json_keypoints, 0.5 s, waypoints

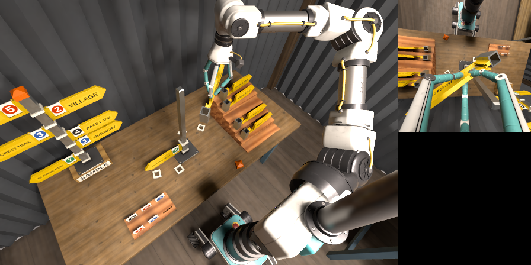R 507 -115 515, -6 15 -99, 42 90 11, 13, tips 0 -10 198, 15 10 198, -10 7 198. Base. Camera 102 274 1104, 41 -34 -84, -60 -80 3
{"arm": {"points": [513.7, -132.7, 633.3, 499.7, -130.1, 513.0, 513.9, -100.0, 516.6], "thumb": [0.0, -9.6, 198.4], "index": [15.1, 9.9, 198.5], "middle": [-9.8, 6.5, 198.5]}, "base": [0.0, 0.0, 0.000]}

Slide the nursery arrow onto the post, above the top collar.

{"arm": {"points": [577.0, -137.1, 728.8, 566.5, -110.6, 611.8, 583.7, -99.7, 614.5], "thumb": [-1.0, 7.4, 191.4], "index": [-4.9, -3.1, 189.5], "middle": [11.7, -9.0, 187.4]}, "base": [0.0, -0.1, 0.000]}
